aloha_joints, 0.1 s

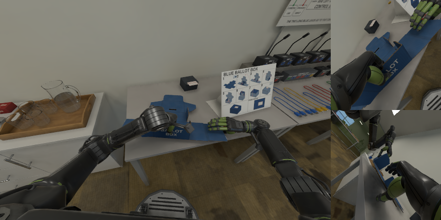R joints 28 40 -19 60 131 -95 -113, 457 -244 55, 17 77 -62, -21 64 74, 85, tips 15 -3 125, 21 96 125, 4 97 125, -12 97 122, -27 96 106. L joints 45 15 -56 123 25 -105 52, 404 -7 114, -3 -3 -100, -95 30 2, 0, tips 18 -36 123, 22 -49 125, 3 -45 124, -12 -47 122, -27 -49 109. Torso joints 364. Base. Head 3 46. Camera 103 3 573, 69 4 -72, 6 -100 0
[0.790, 0.268, -0.969, 2.144, 0.436, -1.826, 0.914, 0.00, 0.018, -0.036, 0.123, 0.022, -0.049, 0.125, 0.003, -0.045, 0.124, -0.012, -0.047, 0.122, -0.027, -0.049, 0.109, 0.491, 0.695, -0.340, 1.050, 2.279, -1.656, -1.969, 0.88, 0.015, -0.003, 0.125, 0.021, 0.096, 0.125, 0.004, 0.097, 0.125, -0.012, 0.097, 0.122, -0.027, 0.096, 0.106, 0.364, 0.000, 0.000, 0.000, 0.060, 0.804]

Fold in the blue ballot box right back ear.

[0.729, 0.305, -1.040, 2.176, 0.318, -1.749, 0.930, 0.00, 0.021, -0.070, 0.105, 0.017, -0.024, 0.112, 0.006, -0.035, 0.118, -0.012, -0.047, 0.122, -0.027, -0.049, 0.109, 0.491, 0.695, -0.340, 1.047, 2.279, -1.659, -1.971, 0.88, 0.015, -0.003, 0.124, 0.021, 0.096, 0.125, 0.004, 0.097, 0.125, -0.012, 0.097, 0.122, -0.027, 0.097, 0.106, 0.364, 0.000, 0.000, 0.000, 0.060, 0.804]
